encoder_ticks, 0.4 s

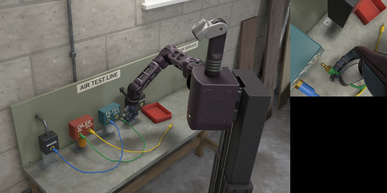R joints 83 77 -121 107 -115 50 0, 403 -362 137, 56 35 -75, -51 -57 -64, 11, tips 13 24 106, 18 48 107, 3 47 106, -11 43 103, -23 41 92. Torso joints 808. Base. Camera 347 1103 1096, -3 -87 -48, -100 2 3
2987,2920,669,3268,739,2621,2053,11,13,24,106,18,48,107,3,47,106,-11,43,103,-23,41,92,808,0,0,2048

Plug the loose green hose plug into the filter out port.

2984,2912,673,3245,724,2615,2046,0,14,44,100,17,37,103,3,42,103,-10,38,101,-23,42,92,808,0,0,2048
